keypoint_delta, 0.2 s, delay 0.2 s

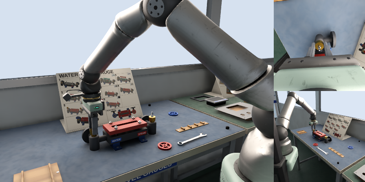R -171 330 709, 0 100 0, -49 0 87, 28. Camera 1262, 0 24 97, 100 0 0

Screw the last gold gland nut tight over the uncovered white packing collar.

R500500500478499484522499517
